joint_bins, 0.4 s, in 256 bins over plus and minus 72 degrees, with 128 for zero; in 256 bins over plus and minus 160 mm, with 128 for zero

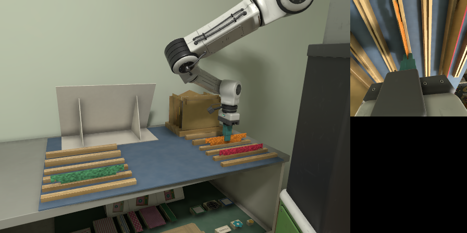R joints -92 63 129 113 -47 -71 26, 561 107 47, 0 0 -100, -90 -44 0, 1. Torso joints 593. Base. Camera -505 316 427, 96 2 -26, 3 -100 3

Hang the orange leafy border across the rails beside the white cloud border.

127 136 118 145 118 116 123 1 128 128 128 128
